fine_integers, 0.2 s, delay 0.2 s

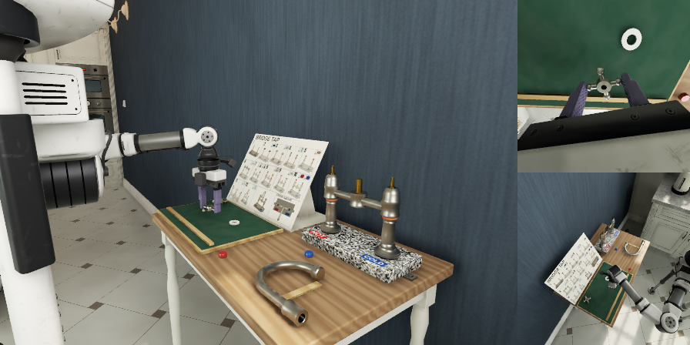R 680 78 67, -1 0 -100, -12 -99 0, 58. Base. Camera -14 -577 372, 81 55 -20, 56 -83 -1
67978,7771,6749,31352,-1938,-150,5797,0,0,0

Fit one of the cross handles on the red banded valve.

70321,-178,13031,31286,-2975,-138,4797,-4,2,0
